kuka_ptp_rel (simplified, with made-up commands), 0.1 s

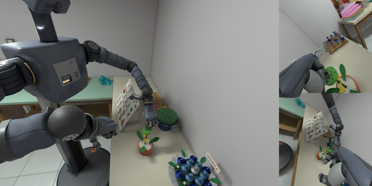R joints 87 62 -85 112 115 -65 -45, 440 -180 404, 0 0 -100, 0 100 0, 17, tips 15 24 124, 16 69 125, 6 43 74, -10 40 66, -21 39 60. L joints 50 48 -72 99 74 -35 -16, 529 109 220, 10 -16 -98, -52 83 -19, 0, tips 21 -44 80, 18 -46 124, 6 -43 74, -10 -40 66, -22 -39 60. Torso joints 869. Base. Camera 664 -408 802, -30 79 -53, 92 38 5

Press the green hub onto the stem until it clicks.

R: PTP_REL {A1 -0.02, A2 -0.11, A3 -0.01, A4 -0.16, A5 0.01, A6 -0.03, A7 -0.05}
R: GRIP(17.2)
L: PTP_REL {A1 -0.22, A2 -0.23, A3 -0.08, A4 -0.49, A5 0.14, A6 0.26, A7 -0.44}
